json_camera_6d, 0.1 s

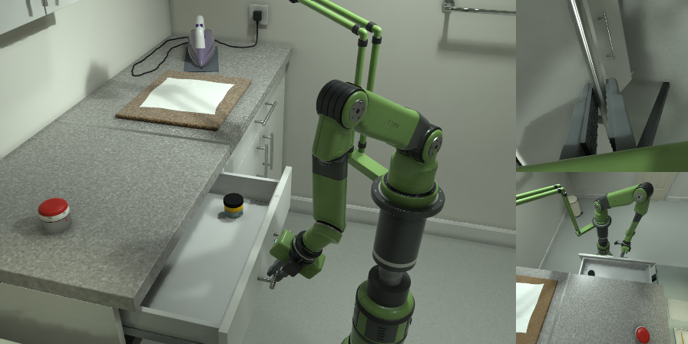R 35 243 1141, -46 56 69, 83 56 10, 12. Camera 844, 0 -84 -54
{"arm": {"position": [0.035, 0.243, 1.141], "rotation": [0.331, -0.616, 0.715, 0.825, 0.556, 0.097], "gripper": 0.012}}

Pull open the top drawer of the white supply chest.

{"arm": {"position": [0.087, 0.252, 1.129], "rotation": [0.322, -0.621, 0.714, 0.858, 0.511, 0.058], "gripper": 0.000}}
